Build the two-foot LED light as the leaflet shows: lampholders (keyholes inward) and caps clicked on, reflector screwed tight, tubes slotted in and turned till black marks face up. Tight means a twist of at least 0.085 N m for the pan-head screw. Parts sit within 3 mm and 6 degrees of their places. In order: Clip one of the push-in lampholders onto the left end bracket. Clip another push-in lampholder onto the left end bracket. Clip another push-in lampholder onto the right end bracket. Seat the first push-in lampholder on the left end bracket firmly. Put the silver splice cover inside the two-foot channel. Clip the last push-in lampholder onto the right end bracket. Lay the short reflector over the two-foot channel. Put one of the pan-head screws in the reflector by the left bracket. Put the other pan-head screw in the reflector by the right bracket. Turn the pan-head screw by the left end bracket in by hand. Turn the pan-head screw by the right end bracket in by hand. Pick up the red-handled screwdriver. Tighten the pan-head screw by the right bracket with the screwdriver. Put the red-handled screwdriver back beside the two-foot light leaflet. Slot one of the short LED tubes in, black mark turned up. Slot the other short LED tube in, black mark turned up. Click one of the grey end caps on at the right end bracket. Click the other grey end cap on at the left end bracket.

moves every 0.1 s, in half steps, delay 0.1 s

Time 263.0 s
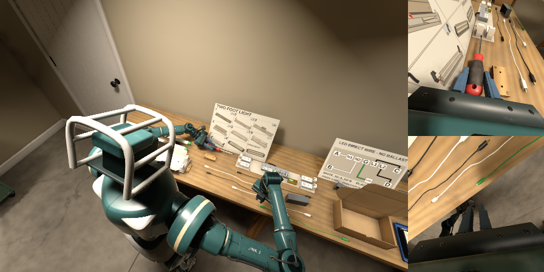C550 R573733341500600500570500429014e568680266 L518758443579552468462501407033e417703421

hold
hold
hold
L500500500
L498502500498498500500
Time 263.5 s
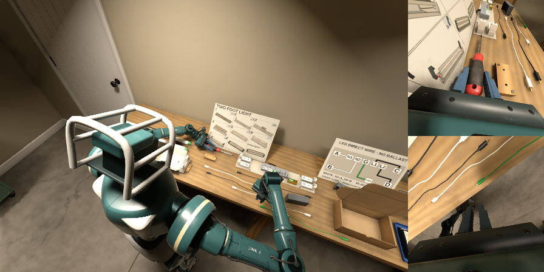C550 R573733341500600500570500429014e568680266 L518760443579552468462500407033e418703420

L498506500
L500508500
L502510500
L500510502
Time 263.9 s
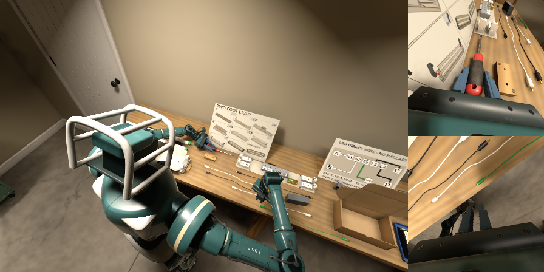C550 R573733341500600500570500429014e568680266 L518761443579552468463499407033e419704420

L500500500
hold
hold
hold
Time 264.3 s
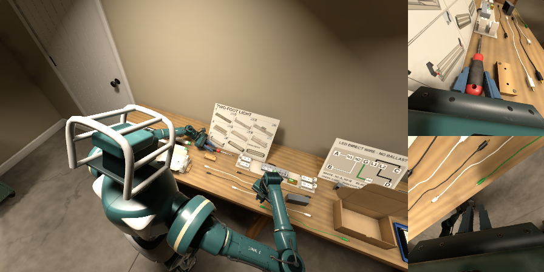C550 R573733341500600500570500429014e568680266 L518761443579552468463500407033e419704420

hold
hold
L500500500500500500510
L498500502500500500509
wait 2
R500500500500500500520
